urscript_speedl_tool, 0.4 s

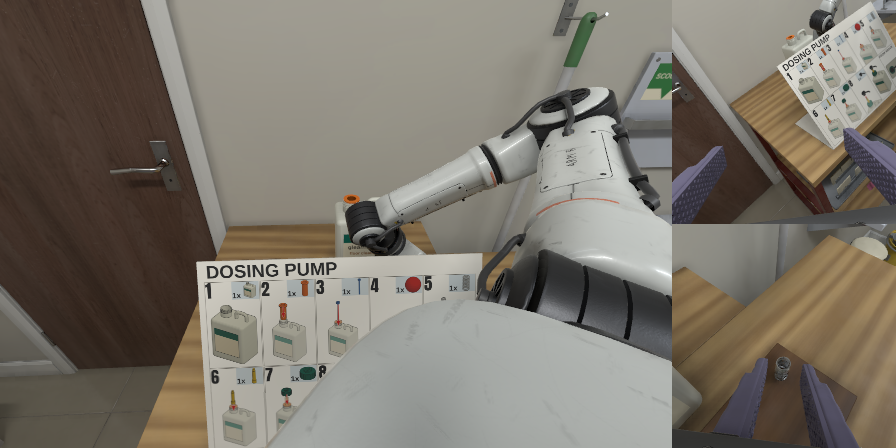R 199 478 504, 58 73 36, 53 0 -85, 36. L -365 213 -1, 36 48 80, 84 21 -50, 128. Head -58 35. Camera 560, 0 58 82, 100 0 0

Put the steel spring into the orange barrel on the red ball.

speedl(in_tool([-0.001, -0.002, 0.054, 0.00, 0.00, 0.00]), a=5) # right
rq_move(183) # right
speedl(in_tool([0.000, 0.000, 0.000, 0.00, 0.00, 0.00]), a=5) # left
rq_move(0) # left
set_head([0.00, 0.00])
